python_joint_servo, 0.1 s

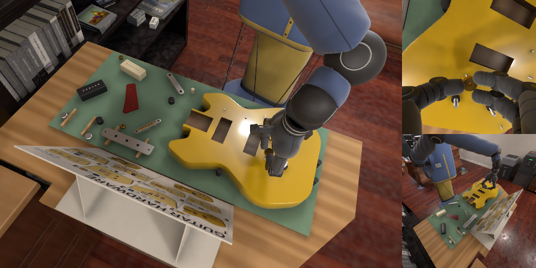R joints 121 -12 -120 74 -69 46 -37, 748 243 92, -13 -8 -99, -86 -49 15, 11, tips 0 -18 159, 15 15 161, -15 15 161. Torso joints 549. Base. Camera 1154 244 716, -47 -24 -85, -56 82 8
arm.servo_j([2.117, -0.202, -2.103, 1.296, -1.200, 0.802, -0.647])
arm.gripper.move(0.011)
arm.move_thumb(0.000, -0.018, 0.159)
arm.move_index(0.015, 0.015, 0.161)
arm.move_middle(-0.015, 0.015, 0.161)
torso.move(0.549)
base.move(0.000, 0.000, 0.000)

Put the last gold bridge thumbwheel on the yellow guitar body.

arm.servo_j([2.116, -0.202, -2.103, 1.296, -1.199, 0.801, -0.646])
arm.gripper.move(0.000)
arm.move_thumb(0.000, -0.012, 0.156)
arm.move_index(0.015, 0.009, 0.158)
arm.move_middle(-0.015, 0.010, 0.158)
